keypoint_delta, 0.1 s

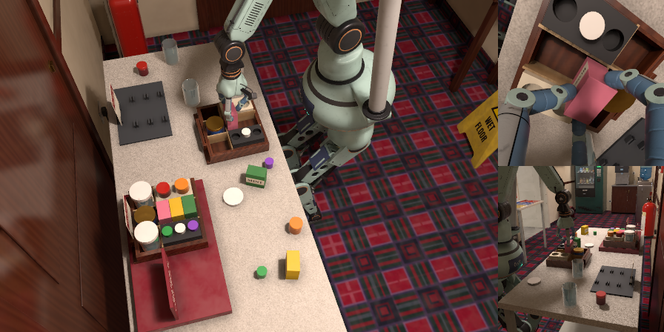R -55 1143 981, 1 100 -7, -96 -1 -28, 45, tips 0 -14 144, 34 17 146, -35 17 146. Base. Camera 1260, 0 83 55, 100 0 0

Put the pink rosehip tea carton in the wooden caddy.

R500504494484500503512500511t500501500i486497496m515498497 B500500500
